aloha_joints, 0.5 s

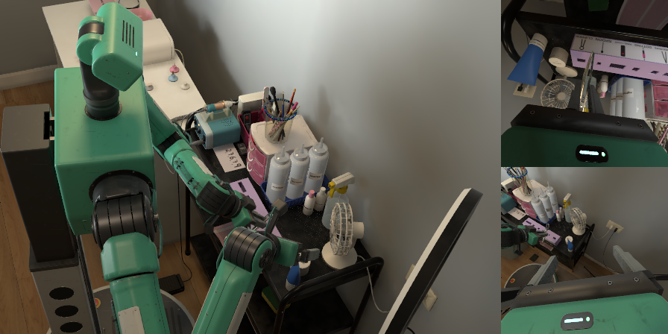R joints 7 63 27 143 -92 86 -8, 419 -319 461, 60 43 -67, 73 -63 25, 110. L joints 23 14 -70 119 -17 -100 73, 456 -7 144, 71 3 -70, -9 99 -5, 14. Torso joints 767. Base. Camera 91 -1035 1527, 20 66 -73, 97 -21 8
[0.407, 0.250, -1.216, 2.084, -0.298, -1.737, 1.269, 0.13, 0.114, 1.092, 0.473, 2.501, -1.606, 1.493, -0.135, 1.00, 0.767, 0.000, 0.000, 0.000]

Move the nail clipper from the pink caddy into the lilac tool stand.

[0.412, 0.172, -1.303, 1.948, -0.517, -1.753, 1.358, 0.00, 0.117, 1.095, 0.471, 2.502, -1.605, 1.492, -0.132, 1.00, 0.766, 0.000, 0.000, 0.000]
